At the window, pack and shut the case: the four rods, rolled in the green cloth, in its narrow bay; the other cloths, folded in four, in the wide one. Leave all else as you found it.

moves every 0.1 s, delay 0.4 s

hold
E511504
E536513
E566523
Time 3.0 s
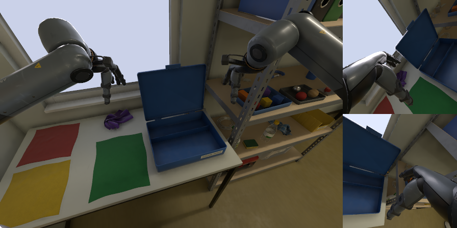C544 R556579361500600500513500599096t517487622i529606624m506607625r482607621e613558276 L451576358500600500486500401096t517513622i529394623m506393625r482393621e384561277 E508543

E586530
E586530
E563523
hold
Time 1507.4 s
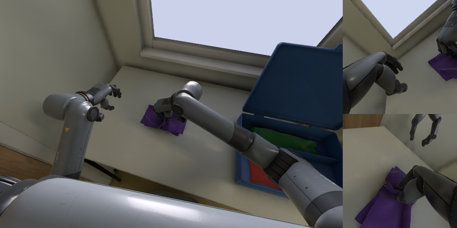C557 R492647338499600500405499531004t516531625i524550625m506553625r487557621e580605272 L442622346509595529472531409040t516481623i526425625m506425625r485425621e424619229 E510556

Rt504532488i499483492m500492496
hold
hold
hold
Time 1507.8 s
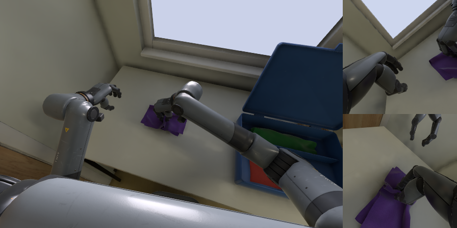C557 R492647338499600500405499531002t516532624i524550625m506551624r487550621e580605272 L442622346509595529472531409040t516481623i526425625m506425625r485425621e424619229 E510556

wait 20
R500499500
R501498500
R501494500
R500489499
R500484499
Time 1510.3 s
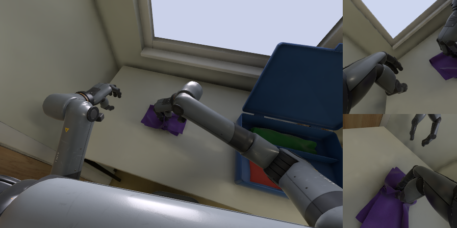C557 R492647338499600500405499531000t515535624i524550625m506551625r487548621e580605271 L442622346509595529472531409040t516481623i526425625m506425625r485425621e424619229 E510556

R501483500500500501500
R501482500501499502500
R500482499501499502500
R501482499501499503500
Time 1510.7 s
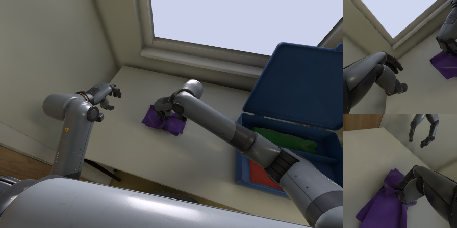C557 R492645338499600500405499531000t515535624i524550625m506552625r487548621e581604272 L442622346509595529472530409040t516481623i526425625m506425625r485425621e424619229 E510556

R502482499500499503500
R502483499500499503500
R502482499501499503500
R502483498501499503500
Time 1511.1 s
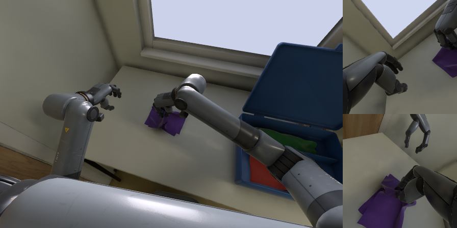C557 R492637338497600501405497531000t515535624i524550625m506552625r487548621e582603272 L442622346509595529472530409040t516481623i526425625m506425625r485425621e424619229 E510556

R502483498501499503500
R504483498501499503500
R504483498501498503500
R505483498501498503500
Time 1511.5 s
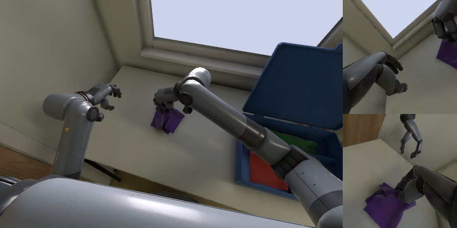C557 R493630337493600502405493530000t515535624i524550625m506552625r487548621e584602272 L442622346509595529472530409040t516481623i526425625m506425625r485425621e424619229 E510556

R505483497500498503500
R506484496500499503500
R506484496501499503500
R506485496501499503500
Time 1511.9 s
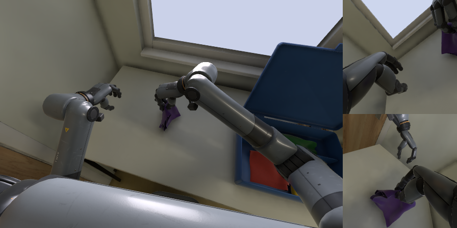C557 R494622337488599504405487527000t515535624i524550625m506552625r487548621e587601272 L442622346509595529472530409040t516481623i526425625m506425625r485425621e424619229 E510556

R505487497500498502500
R504491498500498502500
R503494499
R502497499
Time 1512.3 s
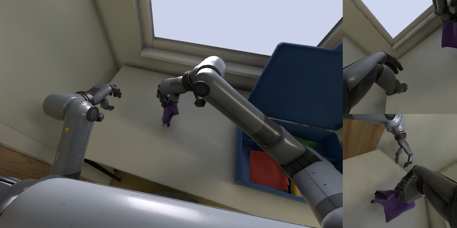C557 R497615335483599505405483525000t515535624i524550625m506552625r487548621e589600271 L442622346509595529472530409040t516481623i526425625m506425625r485425621e424619229 E510556

hold
hold
hold
hold
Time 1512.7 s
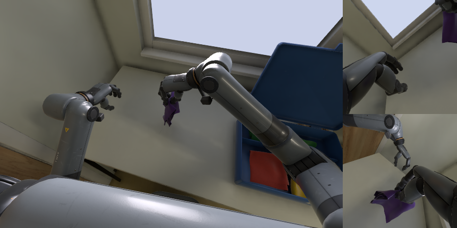C557 R498611334480598505405480523000t515535624i524550625m506552625r487548621e591599271 L442622346509595529472530409040t516481623i526425625m506425625r485425621e424619229 E510556

hold
hold
hold
hold
hold
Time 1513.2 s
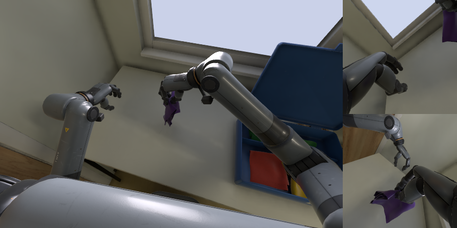C557 R499610334480598505405480523000t515535624i524550625m506552625r487548621e591599271 L442622346509595529472530409040t516481623i526425625m506425625r485425621e424619229 E510556

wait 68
R503497498500499501500
R508493495500498501500
R513490492500496501500
R517487490501495501500
R522485488500494502500
R526485487500493502500
R528487486500493501500
R529491486500493501500
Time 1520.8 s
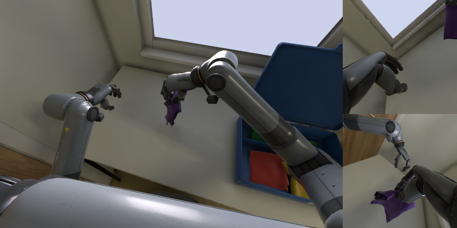C557 R502608332479598504404479520000t515535624i524550625m506552625r487548621e594599269 L442622346509595529472530409040t516481623i526425625m506425625r485425621e424619229 E510556

R530494486500494500500
R531496486499494500500
R531497486499494500500
R532498487499495500500
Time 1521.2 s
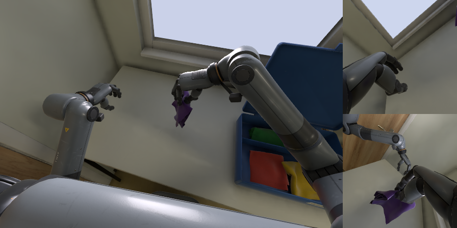C557 R510602327476597503404476512000t515535624i524550625m506552625r487547621e600597264 L442622346509595529472530409040t516481623i526425625m506425625r485425621e424619229 E510556

R532498487499495500500
R532498487500495500500
R532499488500496499500e509499482
R531500488499496499500
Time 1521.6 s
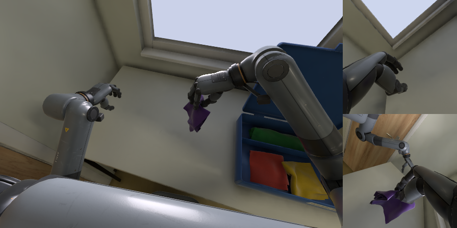C557 R523600321476597501403476503000t515535624i524550625m506552625r487547621e607596257 L442622346509595529472530409040t516481623i526425625m506425625r485425621e424619229 E510556

R528500489
R525500491499498500500
R519500493500498500500
R513500496
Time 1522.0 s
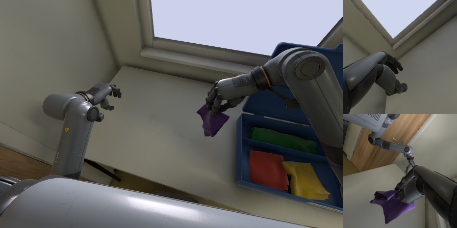C557 R539599315475597500403475496000t515535624i524550625m506552625r487547621e612595249 L442622346509595529472530409040t516481623i526425625m506425625r485425621e424619229 E510556

R507500498
hold
hold
hold
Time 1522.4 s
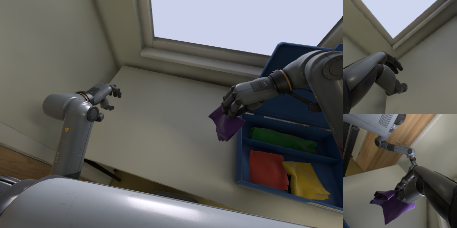C557 R549599311475597499403475493000t515535624i524550625m506552625r487547621e615594242 L442622346509595529472530409040t516481623i526425625m506425625r485425621e424619229 E510556

hold
hold
hold
hold
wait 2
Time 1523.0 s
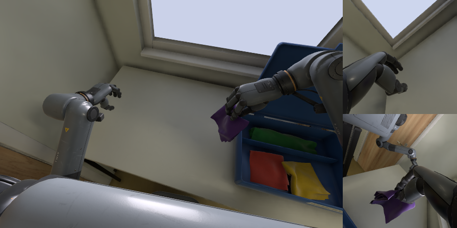C557 R551599310476597499403476492000t515535624i524550625m506552625r487547621e615593241 L442622346509595529472530409040t516481623i526425625m506425625r485425621e424619229 E510556

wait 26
B500500497
B500500486
B500500468
B500500451
R502500499 L502499500 B500500439
B500500434
L501500500 B500500432
R500499500 B500500435
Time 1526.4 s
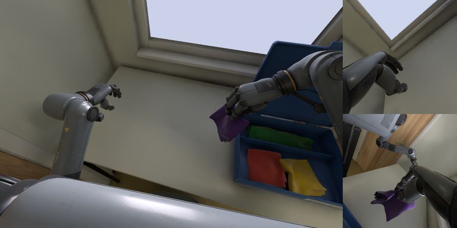C557 R551599310476597498403476493000t515535624i524550625m506552625r487547621e616593241 L442622346509595529472531409040t516481623i526425625m506425625r485425621e425619229 E510556

B500500443
B500500455
B500500472
R499500500 B500500489
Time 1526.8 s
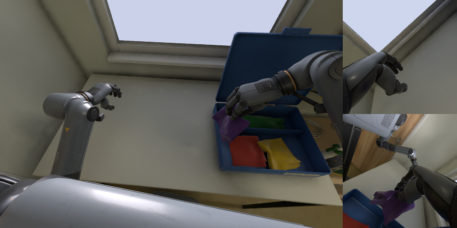C557 R551599310476597498403476493000t515535624i524550625m506552625r487547621e615593241 L442622346509595529472530409040t516481623i526425625m506425625r485425621e424619229 E510556

R498500501 L497500499
hold
R499500500 L499500500
hold
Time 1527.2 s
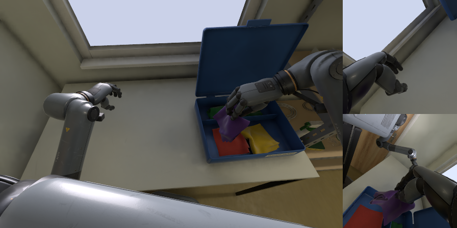C557 R551599310475597499403475492000t515535624i524550625m506552625r487547621e615593241 L442622346509595529472530409040t516481623i526425625m506425625r485425621e424619229 E510556

hold
hold
hold
hold
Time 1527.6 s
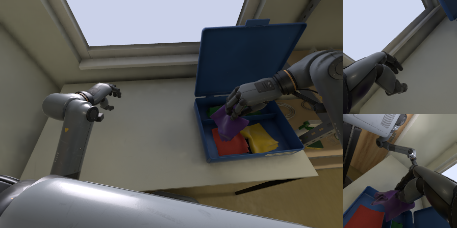C557 R551599310476597499403476492000t515535624i524550625m506552625r487547621e615593241 L442622346509595529472530409040t516481623i526425625m506425625r485425621e424619229 E510556

hold
hold
hold
hold
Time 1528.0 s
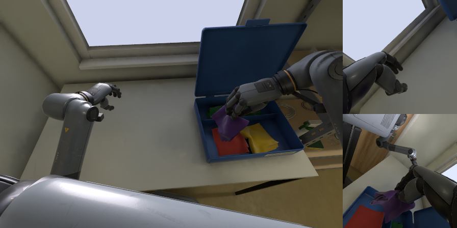C557 R551599310476597499403476492000t515535624i524550625m506552625r487547621e615593241 L442622346509595529472530409040t516481623i526425625m506425625r485425621e424619229 E510556

hold
hold
hold
hold
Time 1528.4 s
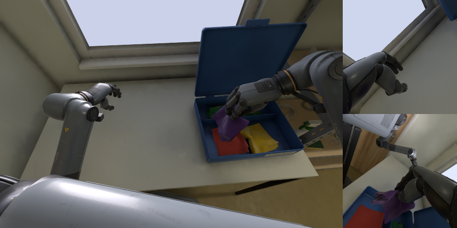C557 R551599310476597499403476492000t515535624i524550625m506552625r487547621e615593241 L442622346509595529472530409040t516481623i526425625m506425625r485425621e424619229 E510556

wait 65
R500502500500500501500
R501505499500500503500
R502508499499500505500
R502511498499500506500
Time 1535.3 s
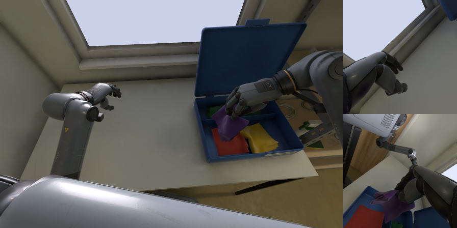C557 R551599310476597499403476492000t515535624i524550625m506552625r487547621e615593241 L442622346509595529472530409040t516481623i526425625m506425625r485425621e424619229 E510556

R502514499500500506500
R501516499500500506500
R500516500499500506500
R500516500499500505500
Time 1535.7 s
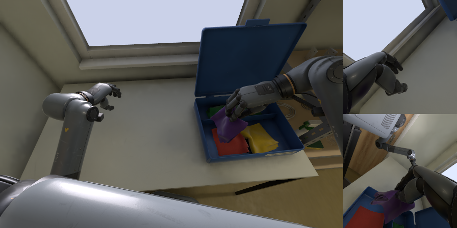C557 R551601310470595498405470493000t515535624i524550625m506552625r487547621e614595239 L442622346509595529472530409040t516481623i526425625m506425625r485425621e424619229 E510556

R501515500500500504500
R500512500500500503500
R500509500
R500506500500500501500
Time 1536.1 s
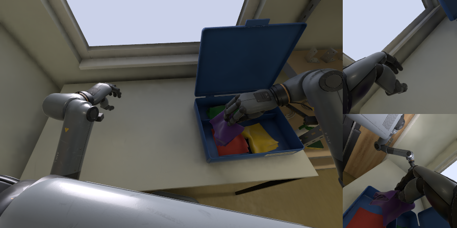C557 R551608310462592497408462493000t515535624i524550625m506552625r487547621e612599235 L442622346509595529472530409040t516481623i526425625m506425625r485425621e424619229 E510556

R500503500
hold
hold
hold
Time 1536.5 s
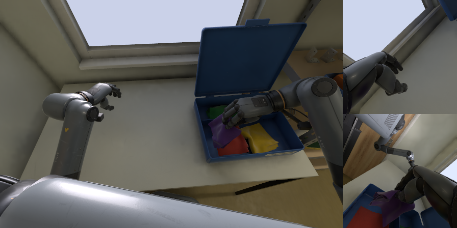C557 R551613310458591497409458493000t515535624i524550625m506552625r487547621e610601233 L442622346509595529472530409040t516481623i526425625m506425625r485425621e424619229 E510556

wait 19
R498500500
R496501500
R494502499
R492504499500499500500
R493506499
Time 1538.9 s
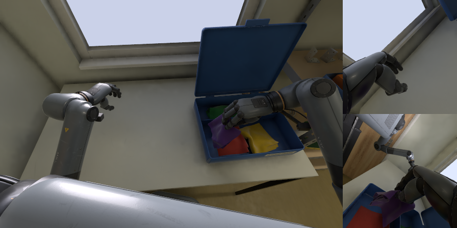C557 R551613310458591497410458493000t515535624i524550625m506552625r487547621e610601233 L442622346509595529472530409040t516481623i526425625m506425625r485425621e424619229 E510556

R495509500
R499511500
R503511500
R508507500
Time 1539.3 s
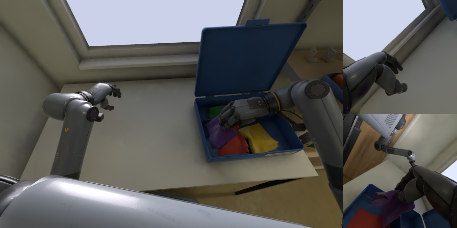C557 R548614309458591497410458492000t515535624i524550625m506552625r487547621e609602233 L442622346509595529472530409040t516481623i526425625m506425625r485425621e424619229 E510556

R511504501
R512503501
R512503501
R512504501
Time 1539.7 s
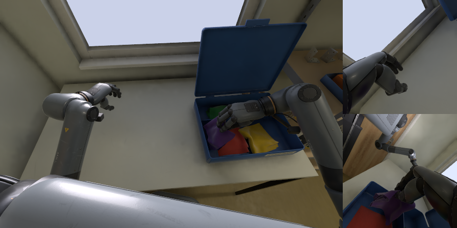C557 R549619309458591496410458492000t515535624i524550625m506552625r487547621e608603233 L442622346509595529472530409040t516481623i526425625m506425625r485425621e424619229 E510556

R511505501
R510505501
R510506501
R510506501
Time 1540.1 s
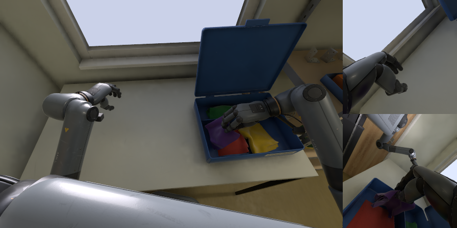C557 R554620310458591497410458492000t515535624i524550625m506552625r487547621e609603232 L442622346509595529472530409040t516481623i526425625m506425625r485425621e424619229 E510556

R508505500
R506504500
R504503500
hold
